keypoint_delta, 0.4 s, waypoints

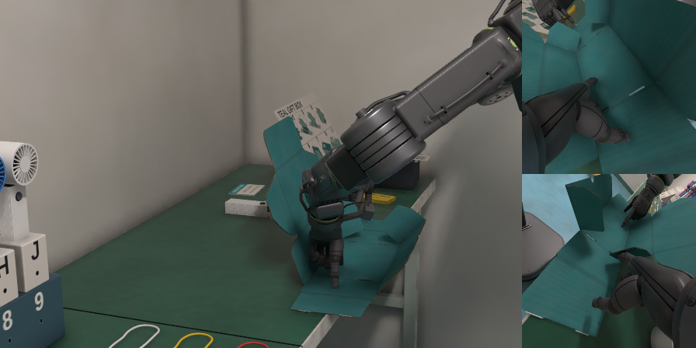R 219 537 1795, 6 99 13, -44 15 -88, 44, tips 19 18 105, 22 119 82, 4 30 61, -8 28 56, -17 28 52. L 126 565 1461, -4 97 -26, -13 -26 -96, 58, tips 19 -7 106, 24 -124 76, 4 -30 61, -7 -28 56, -16 -28 53. Base. Camera 1369, 0 24 97, 100 1 0

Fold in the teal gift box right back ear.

R478500446510500497497500494t500500500i501501500m500500500r499499501l501500500 L500506498502501509498497480t501501500i499511512m500500500r500500500l501500500 B500500500
